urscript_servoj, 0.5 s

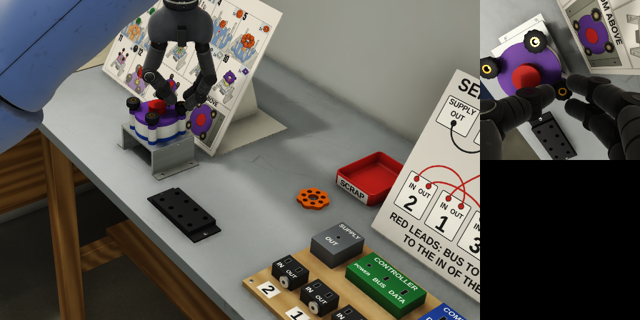R joints 135 21 -128 119 -54 27 -139, 645 -57 137, 1 0 -100, 79 -61 0, 11, tips 0 -17 176, 15 16 178, -15 17 178. Torso joints 547. Camera -159 -977 832, 60 57 -56, 71 -70 5
servoj([2.3536, 0.3660, -2.2270, 2.0845, -0.9369, 0.4674, -2.4255])
rq_move(237)
set_thumb([0.000, -0.017, 0.176])
set_index([0.015, 0.016, 0.178])
set_middle([-0.015, 0.017, 0.178])
set_torso([0.547])

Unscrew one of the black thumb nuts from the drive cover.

servoj([2.2888, 0.3983, -2.1393, 2.0692, -1.0388, 0.4509, -1.4600])
rq_move(228)
set_thumb([0.000, -0.019, 0.177])
set_index([0.015, 0.019, 0.179])
set_middle([-0.015, 0.019, 0.178])
